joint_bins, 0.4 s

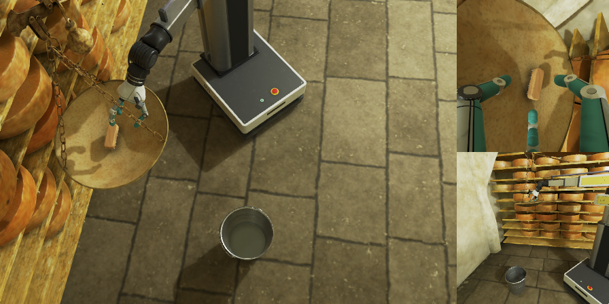R joints 67 115 150 -7 -48 71, 364 -812 1142, 17 -66 -74, -75 -57 33, 80, tips 0 -48 146, 41 24 147, -42 24 147. Torso joints 843. Camera 1155 -863 2384, -35 20 -92, 60 80 -5

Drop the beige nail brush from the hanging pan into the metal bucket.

128 128 128 128 128 128 144 128 128 128 128 128 128 128 128 128 114
